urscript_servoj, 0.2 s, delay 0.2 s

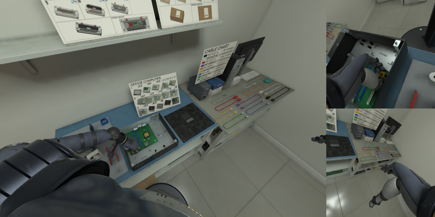R joints 82 102 -73 129 -101 64 -149, 409 -410 434, 0 0 -100, 100 0 0, 96, tips 15 -12 123, 21 106 124, 4 106 125, -13 107 122, -28 104 102. L joints -14 61 -30 106 67 -44 -52, 286 318 43, -7 20 -98, -32 92 21, 21, tips 15 -28 124, 24 -64 125, 6 -65 125, -10 -41 58, -22 -40 52. Torso joints 881. Base. Camera 122 28 788, 60 24 -76, 37 -93 0
servoj([1.4298, 1.7720, -1.2731, 2.2506, -1.7687, 1.1115, -2.5932]) # right
rq_move(0) # right
set_thumb([0.015, -0.012, 0.123]) # right
set_index([0.021, 0.106, 0.124]) # right
set_middle([0.004, 0.106, 0.125]) # right
set_ring([-0.013, 0.107, 0.122]) # right
set_little([-0.028, 0.104, 0.102]) # right
servoj([-0.2373, 1.0720, -0.5181, 1.8477, 1.1761, -0.7688, -0.9071]) # left
rq_move(199) # left
set_thumb([0.015, -0.028, 0.124]) # left
set_index([0.024, -0.064, 0.125]) # left
set_middle([0.006, -0.065, 0.125]) # left
set_ring([-0.010, -0.041, 0.058]) # left
set_little([-0.022, -0.040, 0.052]) # left
set_torso([0.881])
set_base([0.000, 0.000, 0.0000])

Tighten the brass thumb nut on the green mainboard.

servoj([1.4318, 1.7737, -1.2700, 2.2490, -1.7637, 1.1140, -2.5974]) # right
servoj([-0.5546, 0.7802, -0.1401, 1.9834, 0.5357, -0.8111, 0.0817]) # left
rq_move(192) # left
set_index([0.024, -0.066, 0.126]) # left
set_middle([0.006, -0.066, 0.126]) # left
set_ring([-0.010, -0.040, 0.064]) # left
set_little([-0.022, -0.039, 0.057]) # left
set_torso([0.879])
set_base([0.000, 0.000, 0.0005])
